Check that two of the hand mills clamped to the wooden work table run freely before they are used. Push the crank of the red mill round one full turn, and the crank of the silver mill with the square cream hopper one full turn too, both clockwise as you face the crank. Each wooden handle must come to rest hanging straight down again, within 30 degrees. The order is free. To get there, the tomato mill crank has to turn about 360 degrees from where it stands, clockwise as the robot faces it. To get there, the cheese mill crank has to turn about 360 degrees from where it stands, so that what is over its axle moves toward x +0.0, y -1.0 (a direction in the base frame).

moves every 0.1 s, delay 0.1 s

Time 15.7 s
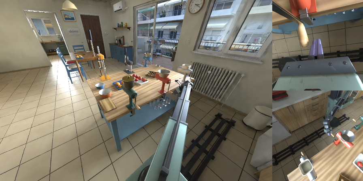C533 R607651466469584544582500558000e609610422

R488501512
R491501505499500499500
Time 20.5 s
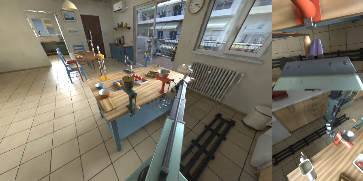C533 R602651468471586542582500557000e604610425

R516500487
R521500481501500501540
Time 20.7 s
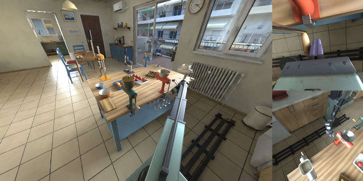C533 R604651466471586542582500557000e606610425

R523499475502500501540
R523498471502500501540
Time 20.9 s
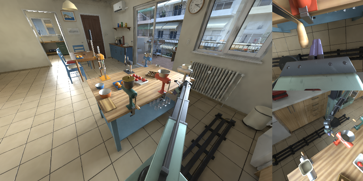C533 R609651462470585543582500557000e610609421

R521498470501500501540
R519499473500500501540
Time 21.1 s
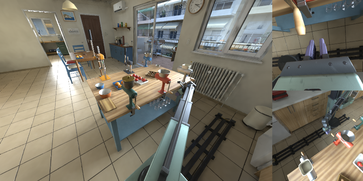C533 R614651455469584544582500557022e614610414

R516500478500500500540
R512500483500500499540
